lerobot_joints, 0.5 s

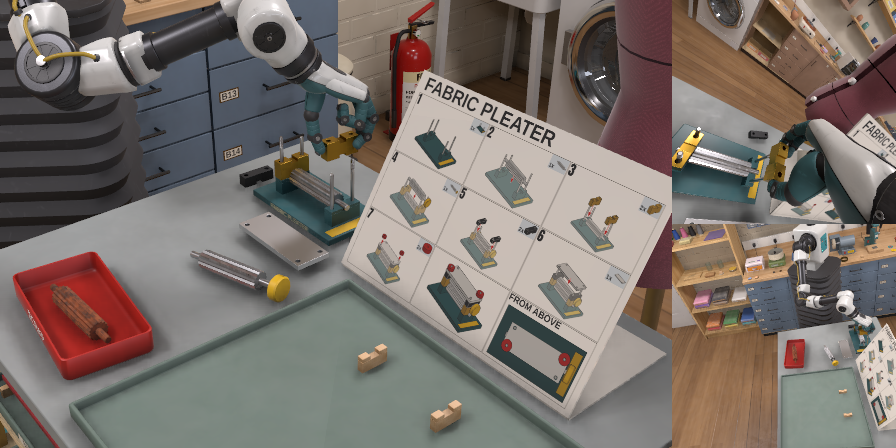R joints 18 41 94 49 -75 -19, 515 -428 148, 4 -7 -100, 93 36 1, 46, tips 15 15 124, 24 81 126, 6 71 125, -10 42 58, -21 41 53. Torso joints 457. Base. Camera 434 -1702 786, 5 85 -52, 100 -6 0
{"j1.pos": 18.5, "j2.pos": 40.6, "j3.pos": 94.5, "j4.pos": 49.3, "j5.pos": -74.6, "j6.pos": -19.3, "grip.pos": 48, "thumb_x.pos": 15.0, "thumb_y.pos": 15.3, "thumb_z.pos": 124.3, "index_x.pos": 23.7, "index_y.pos": 81.2, "index_z.pos": 125.7, "middle_x.pos": 6.1, "middle_y.pos": 71.0, "middle_z.pos": 124.7, "ring_x.pos": -9.8, "ring_y.pos": 42.2, "ring_z.pos": 57.8, "little_x.pos": -21.4, "little_y.pos": 40.7, "little_z.pos": 52.7, "t1.pos": 456.9, "forward.pos": 0.0, "left.pos": 0.0, "turn_left.pos": 0.0}

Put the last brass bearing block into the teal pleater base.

{"j1.pos": 18.9, "j2.pos": 41.9, "j3.pos": 93.1, "j4.pos": 52.6, "j5.pos": -74.4, "j6.pos": -22.0, "grip.pos": 32, "thumb_x.pos": 15.6, "thumb_y.pos": 22.1, "thumb_z.pos": 123.6, "index_x.pos": 23.1, "index_y.pos": 74.7, "index_z.pos": 124.8, "middle_x.pos": 6.1, "middle_y.pos": 70.5, "middle_z.pos": 124.0, "ring_x.pos": -9.8, "ring_y.pos": 43.2, "ring_z.pos": 55.8, "little_x.pos": -21.4, "little_y.pos": 41.7, "little_z.pos": 51.5, "t1.pos": 457.0, "forward.pos": 0.0, "left.pos": 0.0, "turn_left.pos": 0.0}
